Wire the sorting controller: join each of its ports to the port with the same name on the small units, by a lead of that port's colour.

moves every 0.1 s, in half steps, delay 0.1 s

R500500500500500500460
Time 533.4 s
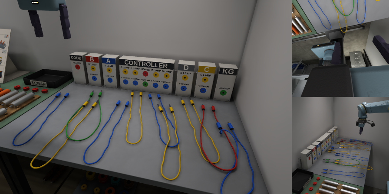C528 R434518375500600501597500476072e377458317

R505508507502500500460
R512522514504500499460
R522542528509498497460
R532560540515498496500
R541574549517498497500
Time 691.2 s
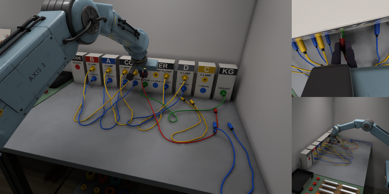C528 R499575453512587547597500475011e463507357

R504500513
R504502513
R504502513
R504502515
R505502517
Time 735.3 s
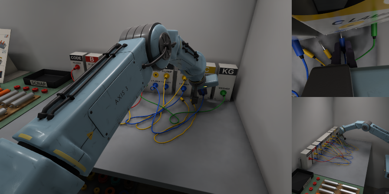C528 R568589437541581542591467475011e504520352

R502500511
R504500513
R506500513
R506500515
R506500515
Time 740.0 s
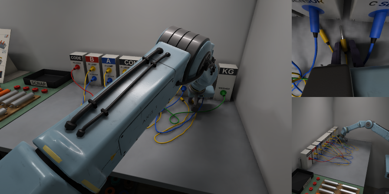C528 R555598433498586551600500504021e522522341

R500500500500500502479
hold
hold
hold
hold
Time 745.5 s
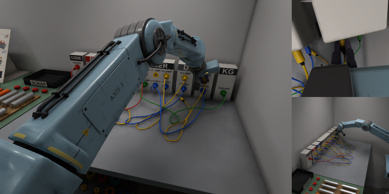C528 R569576439546579540589460477011e501519352

R507500519
R507500521
R507500521
R507500521
R502504502500500500500
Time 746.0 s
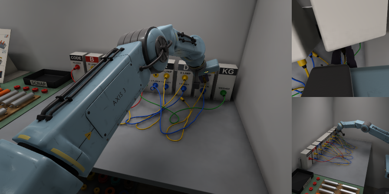C528 R569576441546580539589460477011e503523353

R502502502502498498500
hold
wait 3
R500500500500500500500
hold
hold
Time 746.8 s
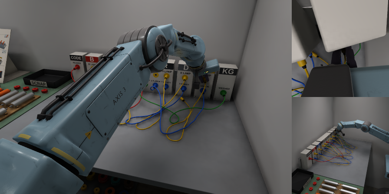C528 R569576441546580539589460477011e502522353

hold
hold
R500500500500500500510
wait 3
R498494498
R491480491502498498500
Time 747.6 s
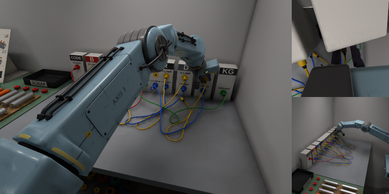C528 R569576441546580539589460477021e502522353

R481468481
R470464471
R468474471499498504500
R474490475500496512500
R476508476499492520495
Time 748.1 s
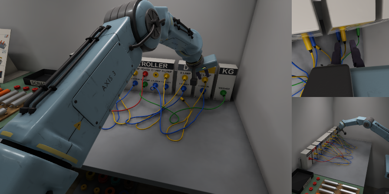C528 R563569436545579541589461478021e497508349

R470522471498490528500
R463526466499488532500
R460528461499486532500
R461530465499486532500
R468528473500488528500
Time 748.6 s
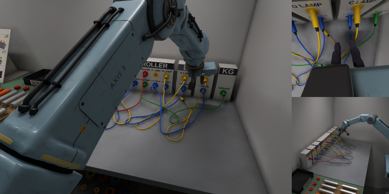C528 R555574427521588543598483487019e505500340

R478530484498492522500
R483534495498496514500
R491550509499498506500
R498568522
R501570529
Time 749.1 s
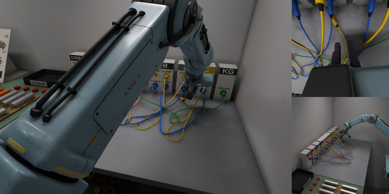C528 R549585425503590543600500494016e513506340

R500558526
R501538518
R502528514
R503520509
R501510504
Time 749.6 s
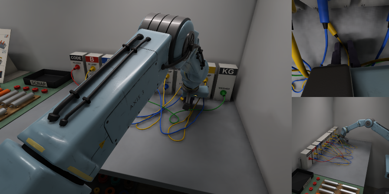C528 R549598430503590543600500494016e514515344

hold
R500502500500500500484
hold
hold
hold
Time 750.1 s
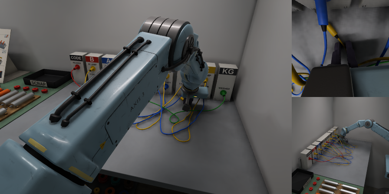C528 R549599431503590543600500494008e514516344

hold
hold
hold
hold
R500498488
R500496474
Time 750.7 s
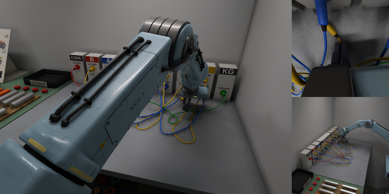C528 R549599431503590543600500494003e514516344

R500496460
R497500455
R498502459
R501502470
R501502484
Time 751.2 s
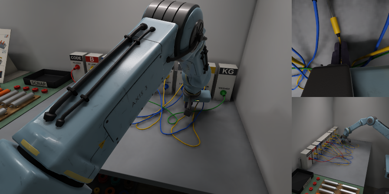C528 R549598421503590543600500494003e516508339

hold
hold
hold
R500500500500500500517
hold
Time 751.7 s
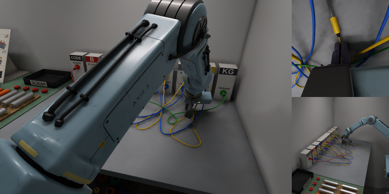C528 R549599419503590543600500494003e516507337

hold
hold
hold
R498492498
R497480495
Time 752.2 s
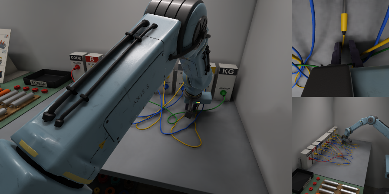C528 R549598419503590543600500494020e516507337

R496468497504500501500
R499462504508500501500
R500462510512500500500
R502466512512500500500
R502474511508500501500
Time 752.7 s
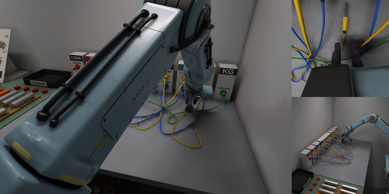C528 R549590419503588548600500494020e517502334

R499488506504500501500
hold
hold
hold
R503502505500506500500
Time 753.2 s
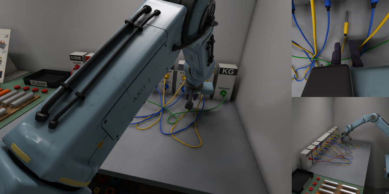C528 R549587421502586551600501494020e517501332

R505504509500512500500
R506506515500518500500
R507508519500524500500
R505510517500526500500
R506510515500522498500
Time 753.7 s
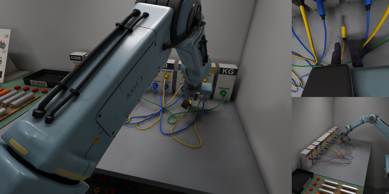C528 R550589424510586550598501478020e513502337

R507516517498512498500
R507528521498506500500
R505532519
R506528515
R504524513
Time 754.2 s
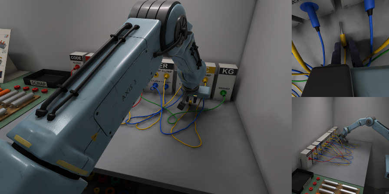C528 R552595429515586548595501470020e509509343

R502522512
hold
R502504502
hold
R500500500500500500480
